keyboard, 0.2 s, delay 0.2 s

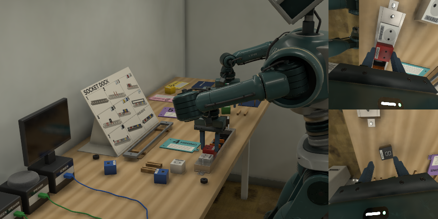R 276 656 1983, 1 100 -1, -99 1 17, 55. L 157 695 1590, 0 100 1, -93 0 37, 43. Base. Camera 757, -1 32 95, 100 2 0

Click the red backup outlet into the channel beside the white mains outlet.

L> f5 x10
